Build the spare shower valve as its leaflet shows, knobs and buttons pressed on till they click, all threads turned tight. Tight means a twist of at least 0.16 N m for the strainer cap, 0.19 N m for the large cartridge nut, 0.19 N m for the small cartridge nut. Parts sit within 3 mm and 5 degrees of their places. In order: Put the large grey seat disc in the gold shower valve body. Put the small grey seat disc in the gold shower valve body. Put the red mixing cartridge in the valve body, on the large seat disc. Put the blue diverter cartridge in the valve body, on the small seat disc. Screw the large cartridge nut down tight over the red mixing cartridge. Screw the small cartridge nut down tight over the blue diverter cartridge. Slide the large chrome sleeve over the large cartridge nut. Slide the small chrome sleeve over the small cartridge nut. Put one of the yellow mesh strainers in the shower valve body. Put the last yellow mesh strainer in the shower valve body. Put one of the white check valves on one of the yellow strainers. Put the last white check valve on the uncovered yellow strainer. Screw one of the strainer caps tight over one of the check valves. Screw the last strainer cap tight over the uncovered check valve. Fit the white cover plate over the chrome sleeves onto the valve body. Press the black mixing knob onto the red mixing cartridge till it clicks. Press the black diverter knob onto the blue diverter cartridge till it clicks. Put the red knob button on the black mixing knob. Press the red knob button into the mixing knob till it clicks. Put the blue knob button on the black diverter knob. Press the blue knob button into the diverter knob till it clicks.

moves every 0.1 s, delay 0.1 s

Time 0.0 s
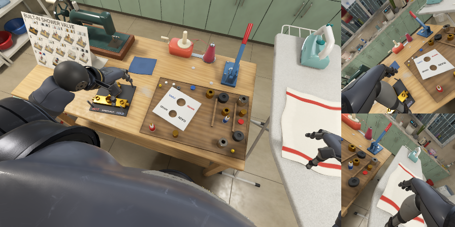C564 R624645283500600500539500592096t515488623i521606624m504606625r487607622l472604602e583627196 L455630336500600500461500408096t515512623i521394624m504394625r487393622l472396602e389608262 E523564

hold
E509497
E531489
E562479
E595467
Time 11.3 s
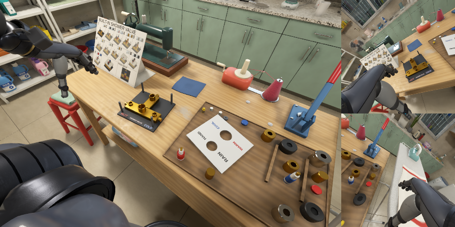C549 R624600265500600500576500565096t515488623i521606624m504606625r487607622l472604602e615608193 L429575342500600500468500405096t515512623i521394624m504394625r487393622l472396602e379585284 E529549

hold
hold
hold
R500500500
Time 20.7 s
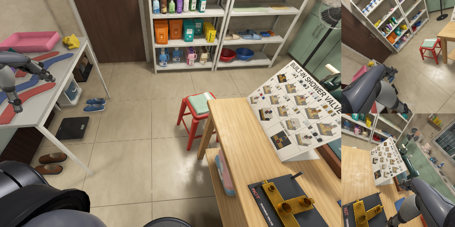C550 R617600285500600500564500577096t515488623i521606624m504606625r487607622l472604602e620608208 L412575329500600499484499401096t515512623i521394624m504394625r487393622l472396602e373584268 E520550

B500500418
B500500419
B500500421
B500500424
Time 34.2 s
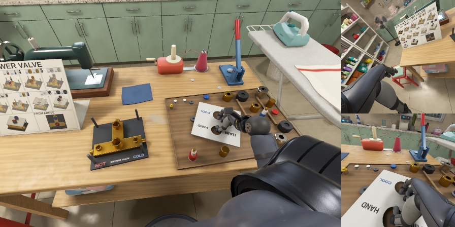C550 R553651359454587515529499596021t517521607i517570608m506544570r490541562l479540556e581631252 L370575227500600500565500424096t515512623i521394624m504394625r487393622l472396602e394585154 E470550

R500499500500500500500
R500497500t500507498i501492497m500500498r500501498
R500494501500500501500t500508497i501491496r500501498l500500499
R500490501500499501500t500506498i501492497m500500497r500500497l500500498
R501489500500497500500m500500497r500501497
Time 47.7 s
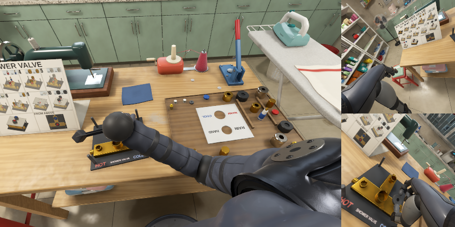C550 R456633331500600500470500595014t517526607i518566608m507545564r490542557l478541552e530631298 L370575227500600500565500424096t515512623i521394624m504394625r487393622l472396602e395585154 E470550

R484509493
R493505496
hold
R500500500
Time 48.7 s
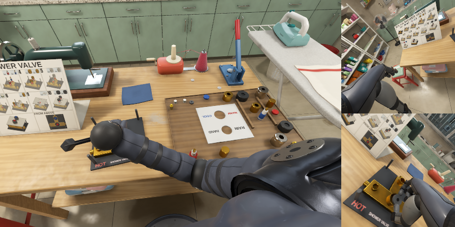C550 R450637328500600500470500595014t517526607i518566608m507545564r490542557l478541552e526631295 L370575227500600500565500424096t515512623i521394624m504394625r487393622l472396602e395585154 E470550

R499507502
hold
hold
hold
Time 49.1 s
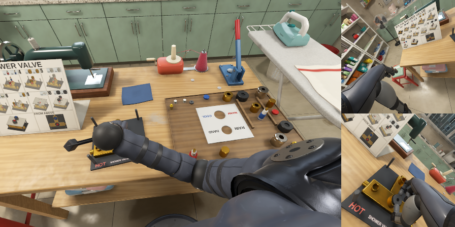C550 R449641330500600500470500595014t517526607i518566608m507545564r490542557l478541552e527631295 L370575227500600500565500424096t515512623i521394624m504394625r487393622l472396602e394585154 E470550

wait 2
Rt500501499i500498499
Rt500499500i500499500
Rt500498500i500501500
Rt500497500i500503500
Rt499496500i499505500
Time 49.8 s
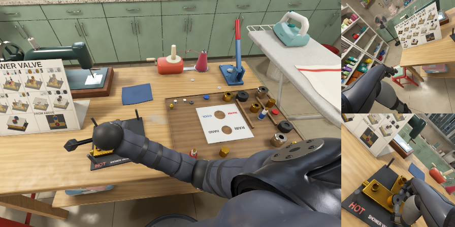C550 R449641330500600500470500595015t517525607i517566608m507545564r490542557l478541552e527631295 L370575227500600500565500424096t515512623i521394624m504394625r487393622l472396602e394585154 E470550

Rt499496500i499507500m500499503r500500502l500500502
Rm500499505r500498503l500499504
Rt500499500i500502500m500499507r500499506
Rm500500506l501498503
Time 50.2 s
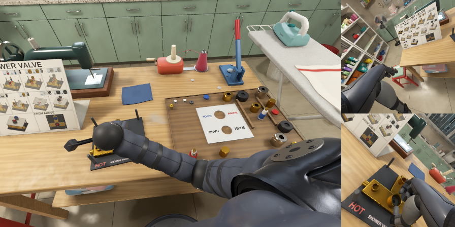C550 R449641330500600500470500595023t516520607i517573608m507544567r490541559l478541554e527632295 L370575227500600500565500424096t515512623i521394624m504394625r487393622l472396602e394585154 E470550

Rt500501500m500500504r500500504l501499503
Rm500500503l501499503
Rr500500502
hold
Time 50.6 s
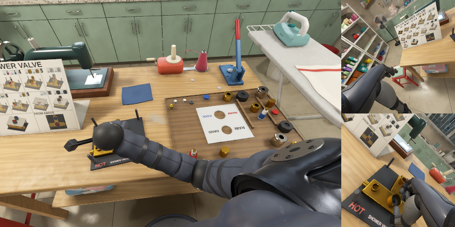C550 R449641330500600500470500595022t516521607i517573608m507543574r490540565l479539559e527632295 L370575227500600500565500424096t515512623i521394624m504394625r487393622l472396602e394585154 E470550

hold
R501496500500506500500t500501499i500499499
R504491503500512500500t500504499i500496499m500500497r500500498l500500498
R515485513500514500500t500501500i500499500m499500500r500500501l500500501
R528481524500514500500t500503500i500497500m500500499r500500499l500500499
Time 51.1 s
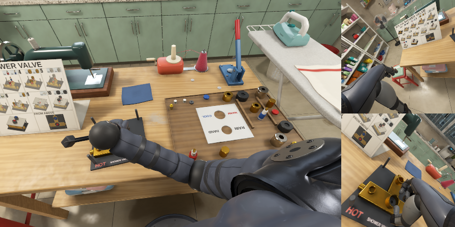C550 R450639330499600500478500598020t516522606i517571607m507543574r490540565l479539559e524631294 L370575227500600500565500424096t515512623i521394624m504394625r487393622l472396602e394585154 E470550

R536484531500513500500t500499500i500501501m500500502r500500501l500500501e511497516
R539489534500513499500m500500501e516497517
R539493534500512499500e518498514
R539495533500510500500e520499512
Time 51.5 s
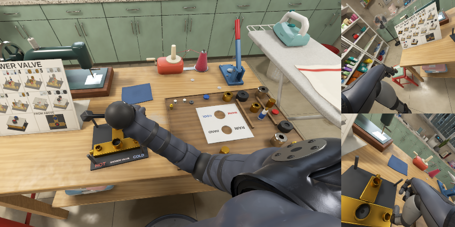C550 R464632342500600500499500600019t516523606i517571608m506543574r490540566l478539559e528630300 L370575227500600500565500424096t515512623i521394624m504394625r487393622l472396602e394584154 E470550

R540498534500509500500
R540500534500509500500
R539503534500509500500
R539507534501509499500
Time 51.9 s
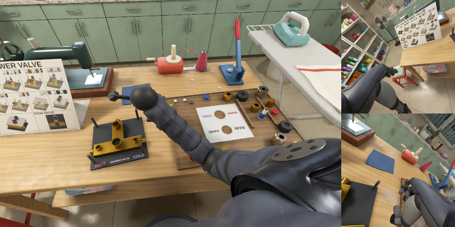C550 R483631359499600500515501599020t516522606i517571608m506543574r490540566l478539559e537629304 L370575227500600500565500424096t515512623i521394624m504394625r487393622l472396602e394584154 E470550

R539509534501510499500
R539511533500510500500e522497506
R539512533500509500500
R539513533501509500500
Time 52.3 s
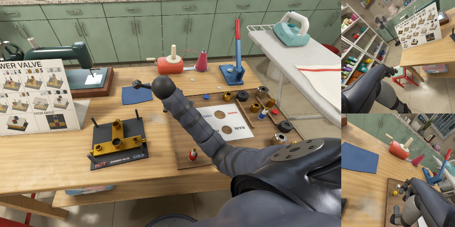C550 R498635372500600500527501596020t516522606i517571608m506543574r490540566l478539559e547629307 L370575227500600500565500424096t515512623i521394624m504394625r487393622l472396602e394584154 E470550

R538513533501509500500
R537514532500509500500
R533514529500509500500
R528514524501510500500
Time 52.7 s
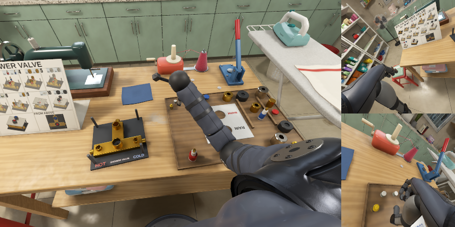C550 R517642388499600499542501591020t516522606i517571608m506543574r490540566l478539559e554627309 L370575227500600500565500424096t515512623i521394624m504394625r487393622l472396602e394584154 E470550

R521511518501510499500
R514508512500509499500
R507504506
hold
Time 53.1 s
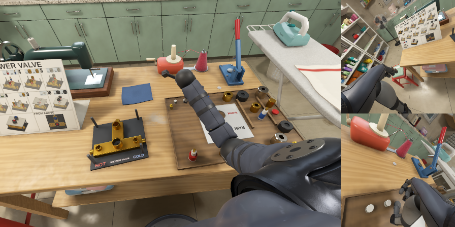C550 R525646395500600499553501584020t516522606i517571608m506543574r490540566l478539559e554626311 L370575227500600500565500424096t515512623i521394624m504394625r487393622l472396602e394584154 E470550

R500500499501500500500
hold
hold
R500500500
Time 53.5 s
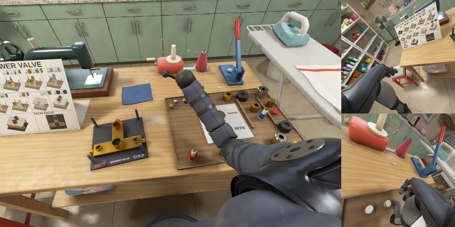C550 R525646395500600500554500584020t516522606i517571608m506543574r490540566l478539559e554626311 L370575227500600500565500424096t515512623i521394624m504394625r487393622l472396602e394584154 E470550

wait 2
R503503497
R506507495e509502495
R507508494
R506507494
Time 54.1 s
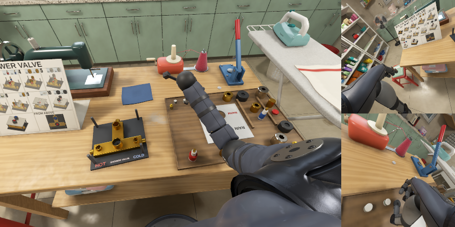C550 R526648394500600500554500584020t516522606i517571608m506543574r490540566l478539559e556626309 L370575227500600500565500424096t515512623i521394624m504394625r487393622l472396602e394584154 E470550

R503508496
R501508499
hold
R500502500
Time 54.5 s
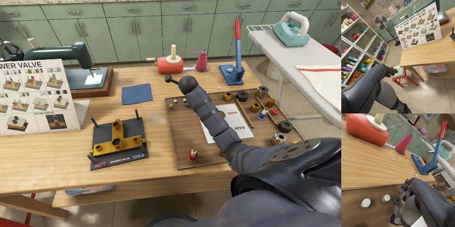C550 R528651392500600500554500584020t516522606i517571608m506543574r490540566l478539559e558627307 L370575227500600500565500424096t515512623i521394624m504394625r487393622l472396602e394584154 E470550

hold
hold
Rt501504500i501496500
R500501500t501505500i501495500
Ri500495500
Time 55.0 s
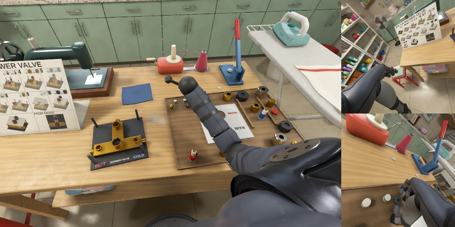C550 R528652392500600500554500584017t517524606i517569608m506543574r490540566l478539559e558628307 L370575227500600500565500424096t515512623i521394624m504394625r487393622l472396602e394584154 E470550

Ri500495500
Rt500501500i500495500
Rt500502500i501495500
Rt500503500i501495500
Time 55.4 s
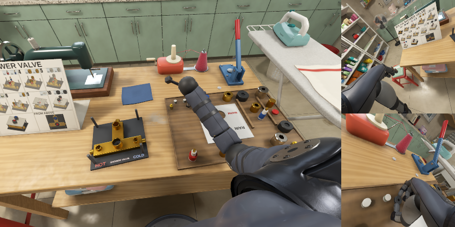C550 R528652392500600500554500584011t517528606i518564608m506543574r490540566l478539559e558628307 L370575227500600500565500424096t515512623i521394624m504394625r487393622l472396602e394584154 E470550

Rt500500499i500499499
Rt500502499i500497498m500500498r500501498l501500499
Rm500500497r500500497l501500497
Rt501504499i501496498m500500497r500500497
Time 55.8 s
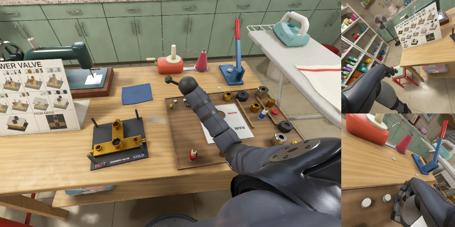C550 R528652392500600500554500584009t517529606i518562608m506543573r490540565l479539559e558628307 L370575227500600500565500424096t515512623i521394624m504394625r487393622l472396602e394584154 E470550

Rm500500497r500500497l501500497
Rt500501499i500497499m500500497r500500497
Rm500500497r500501498l500501498e513494507
Rm500501498e525486514
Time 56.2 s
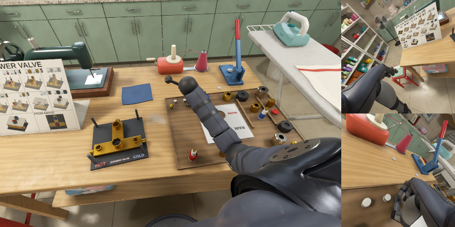C550 R528652392500600500554500584009t518529606i518563608m506543569r490540561l479539555e558628307 L370575227500600500565500424096t515512623i521394624m504394625r487393622l472396602e394584154 E470550

Re528482516
Re526480517
Re525479517
Rt500502499i501496498e522477517
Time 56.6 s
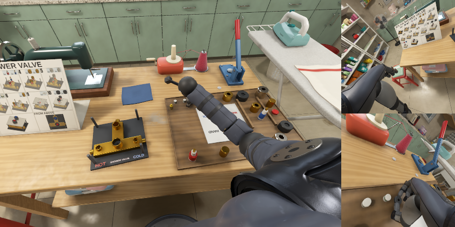C550 R528652392500600500554500584009t518529606i518563608m506544567r490541560l479540554e569621313 L370575227500600500565500424096t515512623i521394624m504394625r487393622l472396602e394584154 E470550

Ri501495498r500501499e520476516
Ri501496498m500500499l500501499e517476516
Rt500501499e515475516
Re513475515
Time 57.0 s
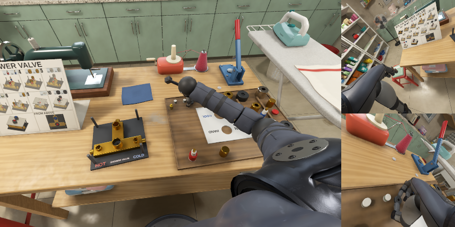C550 R528652392500600500554500584009t518529606i518563608m506544567r490542560l479540554e578611320 L370575227500600500565500424096t515512623i521394624m504394625r487393622l472396602e394585154 E470550

Re511475514
Ri500496499m500500501l500499501e508475514
Rt499501500e507475513
Rr500500501e505476512
